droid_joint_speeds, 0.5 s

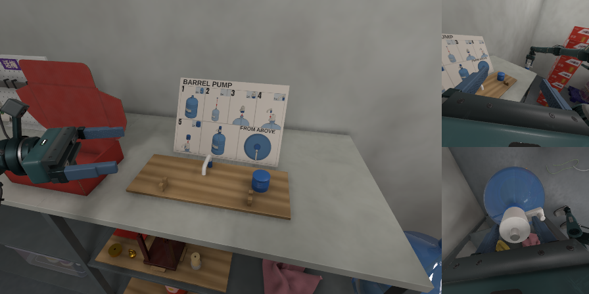R joints 59 69 -69 33 -89 78 74, 379 -705 846, -1 1 -100, -93 38 2, 68. L joints 28 26 6 104 -73 84 -47, 465 165 1121, 17 -98 -7, -99 -17 -1, 110. Torso joints 407. Base. Camera 117 -8 1353, 82 -8 -57, -10 -100 0

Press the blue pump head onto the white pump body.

[0.25, 0.11, 0.01, 0.31, -0.20, 0.24, 0.22, 0.29, 0.00, 0.00, 0.00, 0.00, 0.00, 0.00, 0.00, 0.00, 0.000, 0.000, 0.000, 0.000]
